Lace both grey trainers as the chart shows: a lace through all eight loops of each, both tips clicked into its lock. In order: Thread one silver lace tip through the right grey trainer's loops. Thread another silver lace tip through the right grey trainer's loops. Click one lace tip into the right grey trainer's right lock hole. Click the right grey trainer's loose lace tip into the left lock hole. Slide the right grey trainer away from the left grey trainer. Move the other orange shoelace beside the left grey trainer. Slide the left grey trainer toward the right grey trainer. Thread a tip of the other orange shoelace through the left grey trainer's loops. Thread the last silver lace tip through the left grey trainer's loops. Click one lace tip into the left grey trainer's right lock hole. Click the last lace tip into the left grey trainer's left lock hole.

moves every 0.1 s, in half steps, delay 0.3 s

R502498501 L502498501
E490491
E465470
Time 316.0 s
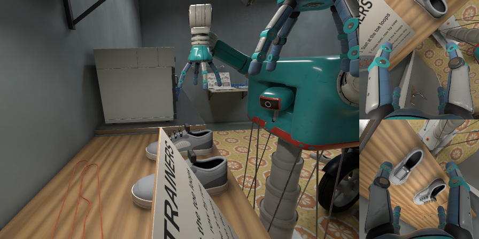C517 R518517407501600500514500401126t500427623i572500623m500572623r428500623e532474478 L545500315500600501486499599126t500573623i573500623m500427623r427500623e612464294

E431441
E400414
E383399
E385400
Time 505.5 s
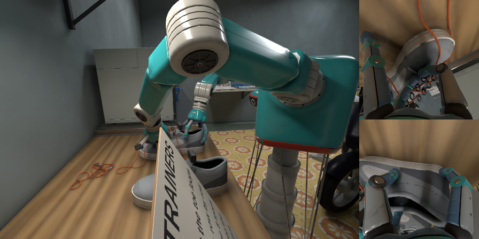C517 R512576424475591468582502443091t500443623i559500623m500548623r446500623e557514504 L478572410504581559402514487002t500508612i595500610m500493611r405500610e508489328

Ri455488493m494466491r548488486 Lt500484486i495500504m500522478r506500504
Ri455488493m494466491r548488486 L501494496t500487489i495500504m500520482r505500504
Ri455488493m494466491r548488486 L502488492t500489491i494500504m500517486r504500503
Ri455488493m494466491r548488486 L502488492498500498500t500491493i499500501m500514489r503500502
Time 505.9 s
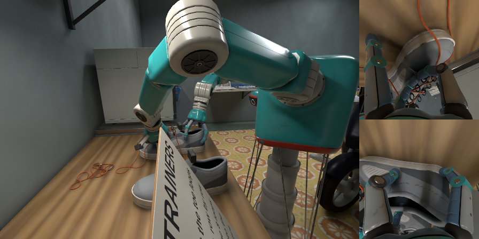C517 R512576424475591468582502443091t500443623i559500623m500548623r446500623e557514504 L478573410504581559402514487000t500505609i590500614m500493609r409500613e508489328

Ri455488493m494466491r548488486 L501492494495502497500t500493495i502500499m500510492r499500499
Ri455488493m494466491r548488486 L501494496495502495500t500496498m500506496r496500497
Ri455488493m494466491r548488486 L501496496493502494500t500496497i504500497r497500498
Rt500537494i455488493m494466491r548488486 L503496497484502490500t500495496i504500497m500507494
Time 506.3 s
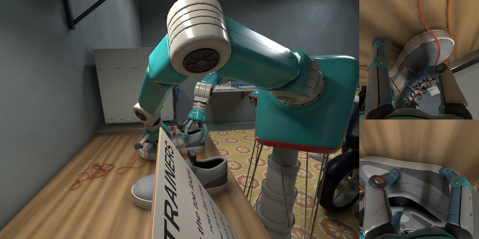C517 R512576424475591468582502443091t500443623i559500623m500548623r446500623e557514505 L478571408505581558402515487000t500505610i585500617m500493610r415500617e508488327

Rt500536494i455488493m494466491r548488486 L500492498470502485500t500494496m500509494r499500499
Rt500536495i455488493m494466491r548488486 L498490500463502484500t500494495m500510493
Ri455488493m494466491r548488486 L500490498461504483500t500493495m500511492
Ri455488493m494466491r548488486 L500492498472502488500r501500501
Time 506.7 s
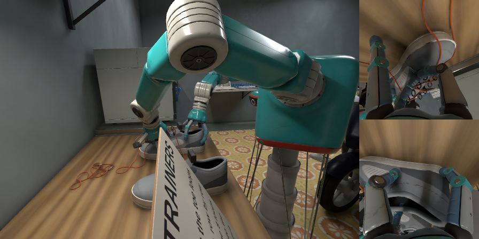C517 R512576424475591468582502443091t500443623i559500623m500548623r446500623e557514505 L479571408511586550403520487000t500506610i589500615m500493610r412500615e506485332

Ri455488493m494466491r548488486 Lt500492494m500512491r503500502
Rt500537494i455488493m494466491r548488486 Lm500513490r502500501
Rt500536494i455488493m494466491r548488486 L502498498t500491493i499500500m500514489r500500499
Rt500536495i455488493m494466491r548488486 Lt500491492m500515488r501500501
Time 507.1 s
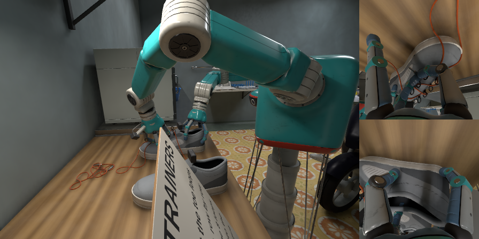C517 R512576424475591468582502443091t500443623i559500623m500548623r446500623e557514504 L479570407521593530405526484000t500505611i590500614m500493611r411500614e504482342

Ri455488493m494466491r548488486 Lt500490492m500515487r503500502
Ri455488493m494466491r548488486
Ri455488493m494466491r548488486 L502492492494504501500t500489491i502500498m500517486r502500501
Ri455488493m494466491r548488486 L502482482487506501500m500517485r502500501e502494498
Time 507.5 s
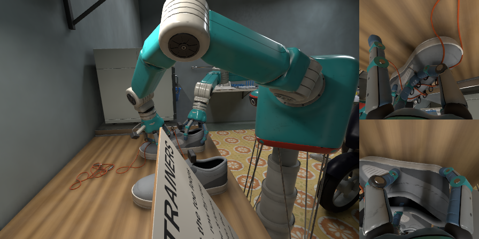C517 R512576424475591468582502443091t500443623i559500623m500548623r446500623e557514504 L479570407521593529405526484000t500505611i588500616m500493611r413500615e504482342

Ri455488493m494466491r548488486 L501468465472512504500t500489490i503500498m500518484r502500501e506484501
Rt500537494i455488493m494466491r548488486 L501454447459516508500e509476506
Rt500536495i455488493m494466491r548488486 L499444438453520510500t500488489i503500498m500519482r502500501e512468509
Ri455488493m494466491r548488486 L497442436455520511500e513476499
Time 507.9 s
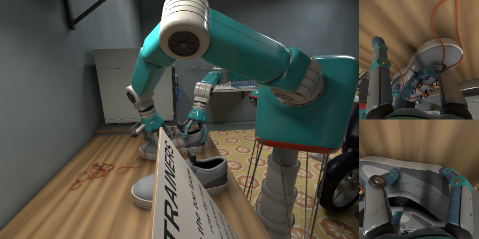C517 R512576424475591468582502443091t500443623i559500623m500548623r446500623e557514504 L479568404521595522404525485000t500505611i585500618m500493611r417500618e505480342

Ri455488493m493466491r548488486 L490444432464520515500t500487488i499500500m500521481r502500501e516480485
Ri455488493m493466491r548488486 L484448433476522517500
Ri455488493m493466491r548488486 L479448436484522519500t500486487i499500501m500522479r502500501
Ri455488493m493466491r548488486 L479452438490522520500t500485486i495500503m500522478r502500501e528496447
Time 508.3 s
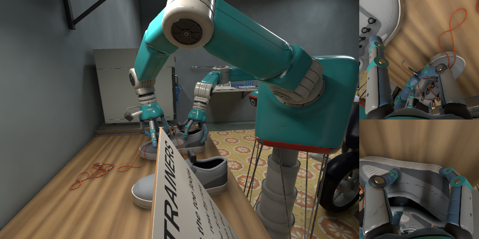C517 R512576424475591468582502443091t500443623i559500623m500548623r446500623e557514504 L478558392515598491401515492000t500505611i588500616m500493611r418500619e507475342

Ri455488493m493466491r548488486 L477452436491522521500m500523477r503500501e530504439
Rt500537494i455488493m493466491r548488486 L477452436491522521500t500485485i497500502m500523476r503500501
Rt500536495i455488493m493466491r548488486 L477452438490522518500t500484485i497500501m500524475r502500501
Ri455488493m493466491r548488486 L478456442490520518500
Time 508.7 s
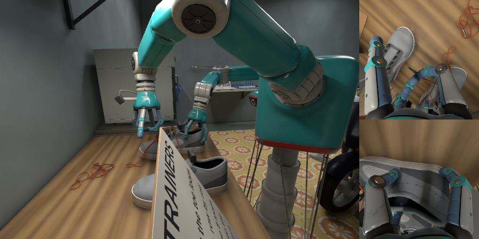C517 R512576424475591468582502443091t500443623i559500623m500548623r446500623e557514504 L473548378499597477400500507000t500505611i586500617m500493611r420500620e512472333

Rt500537494i455488493m493466491r548488486 L483464455493516515500
Rt500536494i455488493m493466491r548488486 L490476469496510509500t500484484i496500502m500524474r502500501
Rt500536495i455488493m493466491r548488486 L495488485499506504500
Ri455488493m493466491r548488486 L499494496500502502500
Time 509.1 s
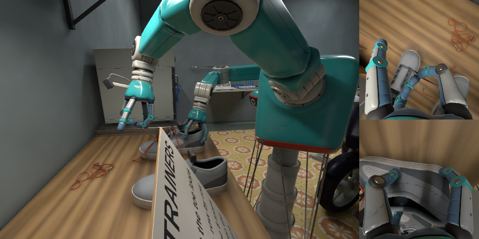C517 R512576424475591468582502443091t500443623i559500623m500548623r446500623e557514504 L468538364481594473403487522000t500505611i580500620m500492611r423500621e519473322

Ri455488493m493466491r548488486
Ri455488493m493466491r548488486
Ri455488493m493466491r548488486
Ri455488493m493466491r548488486
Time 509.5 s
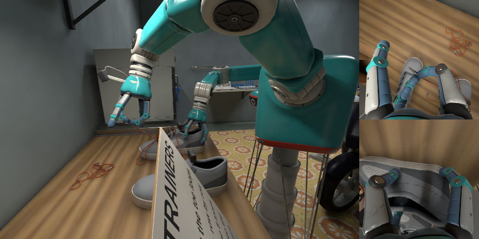C517 R512576424475591468582502443091t500443623i559500623m500548623r446500623e557514504 L466535360475593472406483528000t500505611i577500621m500492611r424500622e522474318

Ri455488493m493466491r548488486
Ri455488493m493466491r548488486 L500498500
Ri455488493m493466491r548488486
Ri455488493m493466491r548488486
Ri455488493m493466491r548488486
Ri455488493m493466491r548488486
Ri455488493m493466491r548488486 L498496498
Ri455488493m493466491r548488486 L494488489500502502500
Ri455488493m493466491r548488486 L487476475500504502500
Ri455488493m493466491r548488486 L475460456500506502500
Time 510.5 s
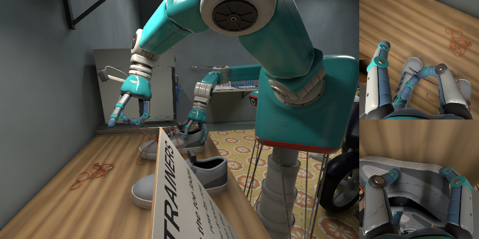C517 R512576424475591468582502443091t500443623i559500623m500548623r446500623e557514504 L466535360475593472405483528000t500505611i576500622m500492611r425500622e522474318

Ri455488493m493466491r548488486 L466448441497506503500
Ri455488493m493466491r548488486 L463442435497508505500
Ri455488493m493466491r548488486 L461440432497510505500
Ri455488493m493466491r548488486 L461440432497510503500
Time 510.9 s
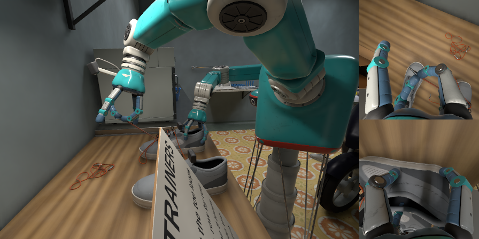C517 R512576424475591468582502443091t500443623i559500623m500548623r446500623e557514504 L462530353473592473407482531000t500505611i576500622m500492611r425500622e524475315

Ri455488493m493466491r548488486 L459440432497508505500
Ri455488493m493466491r548488486 L460440430497508505500e509494496
Ri455488493m493466491r548488486 L461442434497510503500
Ri455488493m493466491r548488486 L466448448498516502500
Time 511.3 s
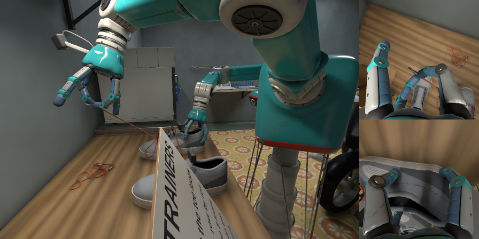C517 R512576424475591468582502443091t500443623i559500623m500548623r446500623e557514504 L452516337467591473410479538000t500505611i576500622m500492611r425500622e528476311

Ri455488493m493466491r548488486 L477468473498524498500
Ri455488493m493466491r548488486 L497498516498540489500
Ri455488493m493466491r548488486 L513526556496556483500
Ri455488493m493466491r548488486 L525544585497566477500
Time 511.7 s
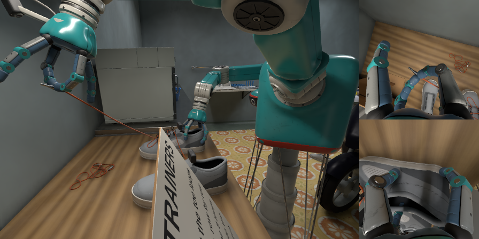C517 R512576424475591468582502443091t500443623i559500623m500548623r446500623e557514504 L445507327464590475414478547000t500505611i576500622m500492611r425500622e528475311

Ri455488493m493466491r548488486 L530554598497570475500
Ri455488493m493466491r548488486 L533558605498574473500e478492524
Ri455488493m493466491r548488486 L532560607498576471500
Ri455488494m493466491r548488487 L533558605498574471500
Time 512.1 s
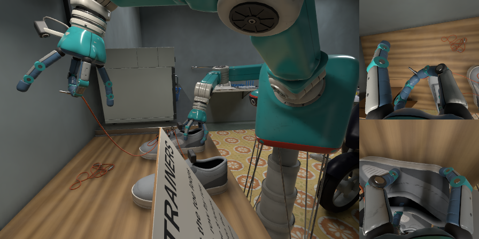C517 R512576424475591468582502443091t500443623i559500623m500548623r446500623e557514504 L449515343470595490444491583000t500505611i576500622m500492611r425500622e526475313

Rt500537494i455488493m493466491r548488486 L531558603498574473500
Rt500536494i455488493m493466491r548488486 L530558600497574475500
Ri455488494m493466491r548488487 L526562598496578479500e454504562
Ri455488493m493466491r548488486 L520566588497584485500e456510560
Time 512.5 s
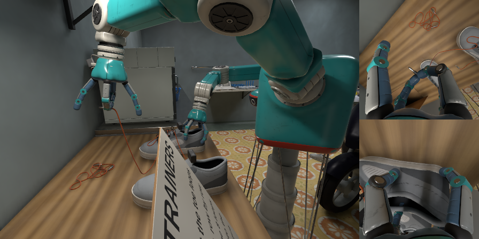C517 R512576424475591468582502443091t500443623i559500623m500548623r446500623e557514504 L456528366487599499496500600000t500505611i576500622m500492611r425500622e519474321

Ri455488493m493466491r548488486 L516568579498590489500e462518553
Rt500537494i455488493m493466491r548488486 L511570572499594496500e463526547
Rt500536495i455488494m493466491r548488487 L507562561500584498500e469526540
Ri455488493m493466491r548488486 L505544542500562500500
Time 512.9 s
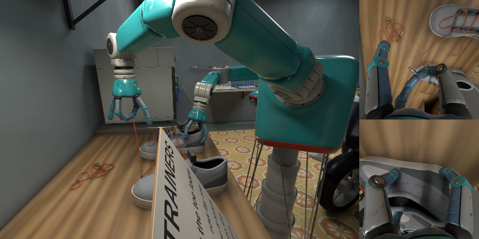C517 R512576424475591468582502443091t500443623i559500623m500548623r446500623e557514504 L460543385499600500555501584000t500505611i576500622m500492611r425500622e510476334

Ri455488493m493466491r548488486 L503524523500538500500
Ri455488493m493466491r548488486 L502510509
Ri455488493m493466491r548488486 L502500502502504500500
Ri455488493m493466491r548488486
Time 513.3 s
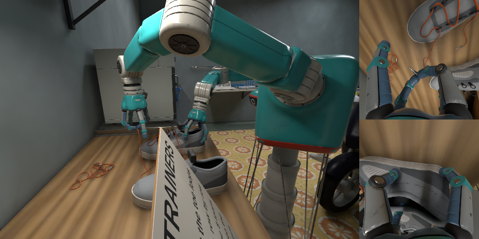C517 R512576424475591468582502443091t500443623i559500623m500548623r446500623e557514504 L462553395500600499587500549000t500505611i576500622m500492611r425500622e505481341

Ri455488493m493466491r548488486
Ri455488493m493466491r548488486
Ri455488493m493466491r548488486
Ri455488493m493466491r548488486
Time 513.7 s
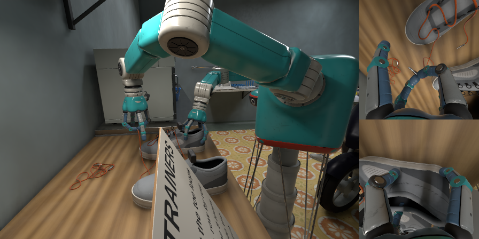C517 R512576424475591468582502443091t500443623i559500623m500548623r446500623e557514504 L462553395500600500588500547000t500505611i576500622m500492611r425500622e505481340

Ri455488493m493466491r548488486
Ri455488493m493466491r548488486
Ri455488493m493466491r548488486 L504498501500502498500
Ri455488493m493466491r548488486 L509500504502506492500
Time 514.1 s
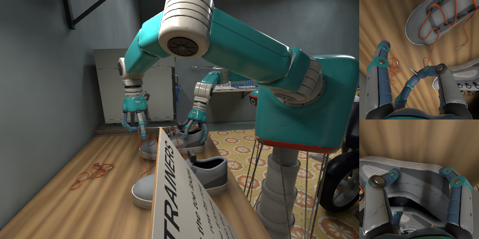C517 R512576424475591468582502443091t500443623i559500623m500548623r446500623e557514504 L462553395500600500588500548000t500505611i576500622m500492611r425500622e505481340

Ri455488493m493466491r548488486 L522504511502514482500
Ri455488493m493467491r548488486 L539510521503524468500
Ri455488493m493467491r548488486 L551516531503532460500
Ri455488493m493467491r548488486 L553522540499532459500
Ri455488493m493467491r548488486 L548526545494528462500
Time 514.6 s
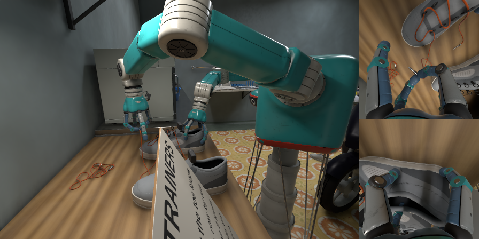C517 R512576424475591468582502443091t500443623i559500623m500548623r446500623e557514504 L464554396506600501590494543000t500505611i576500622m500492611r425500622e504482341

Ri455488493m493467491r548488486 L539526547488522469500
Ri455488493m493467491r548488486 L530524543487518477500
Ri455488493m493467491r548488486 L520516531491512486500e492518556
Ri456488493m493467491r548488486 L513508517495506493500
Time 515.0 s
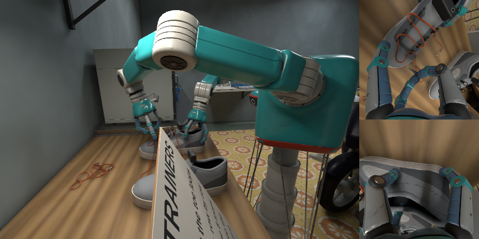C517 R512576424475591468582502443091t500443623i559500623m500548623r446500623e557514504 L475559404535594495592467523000t500505611i576500622m500493611r425500622e499489352

Ri455488493m493466491r548488486
Ri455488493m493467491r548488486
Ri455488493m493467491r548488486
Ri456488493m493467491r548488486
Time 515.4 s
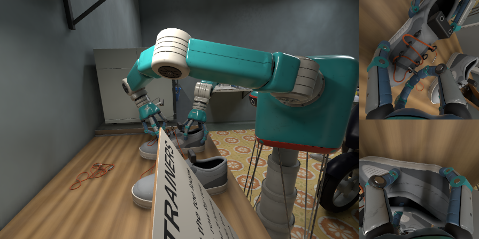C517 R512576424475591468582502443091t500443623i559500623m500548623r446500623e557514504 L480563411545588485589457516000t500505611i576500622m500493611r425500622e497493364

Ri456488493m493467491r548488486 L502498500
Ri456488493m493467491r548488486
Ri456488493m493467491r548488486
Ri456488493m493467491r548488486 L502500502498500500500
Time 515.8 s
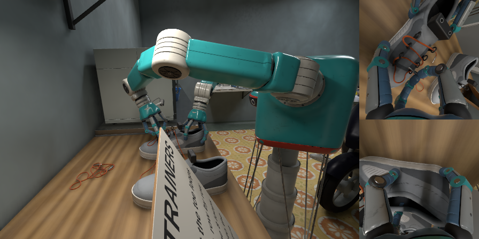C517 R512576424475591468582502443091t500443623i559500623m500548623r446500623e557514505 L480563411545588485589457516000t500505611i576500622m500493611r425500622e497493364

Ri456488493m493467491r548488486 L503504505498502500500
Ri456488494m493467492r548488487 L506508510498502500500
Ri456488493m493467491r548488486 L507512514496504499500
Ri456488493m493467491r548488486 L507510514
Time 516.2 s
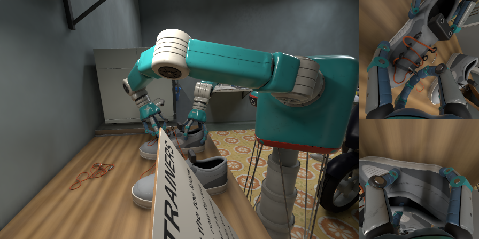C517 R512576424475591468582502443091t500443623i559500623m500548623r446500623e557514505 L480563412545588484589457517000t500505611i576500622m500493611r425500622e497494365

Ri456488493m493467491r548488486 L504506509498502500500
Ri456488493m493467491r548488486 L503500505
Ri456488494m493467492r548488487
Ri456488494m493467492r548488487
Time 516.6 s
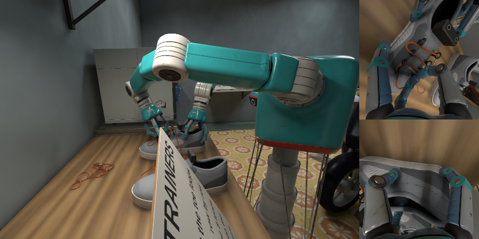C517 R512576424475591468582502443091t500443623i559500623m500548623r446500623e557514505 L481566414545587481589457516000t500505611i576500622m500493611r425500622e496496369

Ri456488493m493467491r548488486
Ri456488493m493467491r548488486 L502498500
Ri456488493m493467491r548488486 L501500506
Ri456488494m493467492r548488487 L499502514
Ri456488494m493467492r548488487 L500502518502498500500
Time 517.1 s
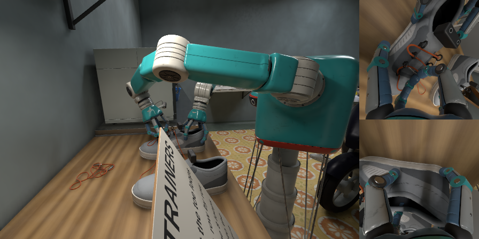C517 R512576424475591468582502443091t500443623i559500623m500548623r446500623e557514505 L481566415545587481589457515000t500505611i576500622m500493611r425500622e496496369

Ri456488493m493467491r548488486 L503504517
Ri456488493m493467491r548488486 L503504515
Ri456488494m493467492r548488487 L501502513
Ri456488494m493467492r548488487 L500498508502498500500
